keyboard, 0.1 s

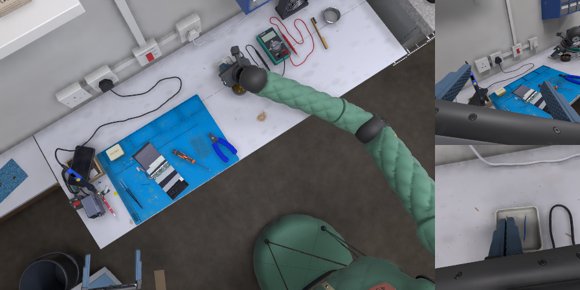R 18 1030 457, -44 73 52, 77 0 64, 1. L -272 772 -172, -4 7 100, 90 43 0, 110. Camera 1804, -1 99 15, 100 1 0

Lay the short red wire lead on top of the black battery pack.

R> r8
